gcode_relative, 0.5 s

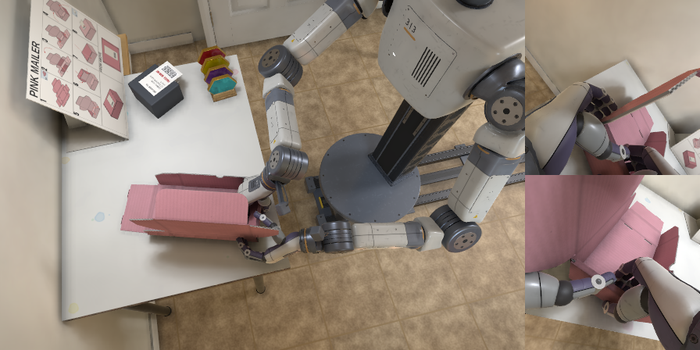R 597 65 829, -6 20 -98, 88 -46 -15, 29, tips 15 33 124, 21 77 125, 4 78 126, -12 75 122, -28 67 109. L 652 116 878, 42 -89 -16, -86 -45 25, 60, tips 12 1 124, 22 -75 125, 4 -74 125, -12 -75 122, -28 -95 107. Camera 717 344 1761, -18 -36 -92, -87 49 -2

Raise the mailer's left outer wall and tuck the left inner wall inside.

T1 G91 G1 X-0.5 Y0.3 Z1.0 A-3.8 B0.6 C0.0 S0.0
T1 M100 (thumb) 3.5 28.7 -13.9
T1 M100 (index) 0.0 -16.7 -3.9
T1 M100 (middle) 0.0 -10.1 -2.6
T1 M100 (ring) 0.0 -4.4 -0.8
T1 M100 (little) -0.3 6.8 0.1
T2 G91 G1 X0.0 Y0.0 Z0.0 A0.0 B0.0 C0.0 S58.3
T2 M100 (index) -0.1 1.0 0.3
T2 M100 (middle) -0.5 0.5 1.2
